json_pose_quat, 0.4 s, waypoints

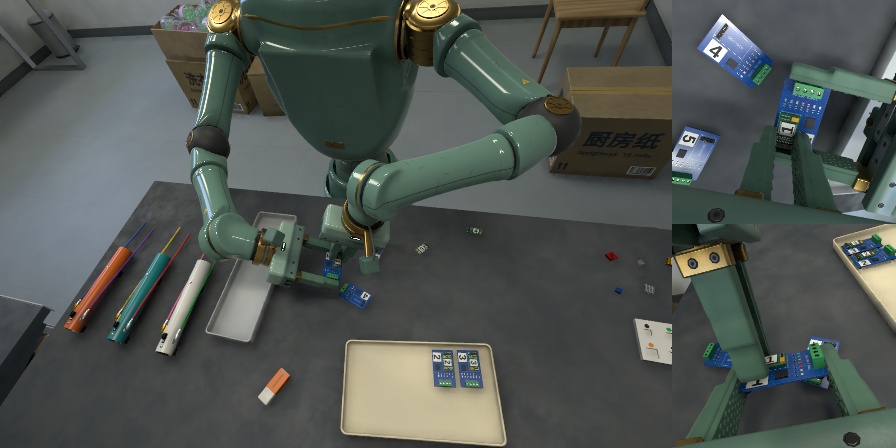R 550 166 63, -22 84 -50, 97 25 0, 59. L 528 172 78, 11 -41 -91, 23 -88 42, 15. Camera 820 384 664, -49 -34 -80, -36 92 -17
{"right": {"position": [0.550, 0.166, 0.063], "rotation": [0.397, -0.530, -0.684, -0.306], "gripper": 0.059}, "left": {"position": [0.528, 0.172, 0.078], "rotation": [0.214, 0.968, 0.126, 0.027], "gripper": 0.015}}

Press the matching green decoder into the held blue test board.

{"right": {"position": [0.547, 0.170, 0.071], "rotation": [0.408, -0.527, -0.679, -0.308], "gripper": 0.049}, "left": {"position": [0.527, 0.176, 0.084], "rotation": [0.212, 0.969, 0.127, 0.026], "gripper": 0.000}}
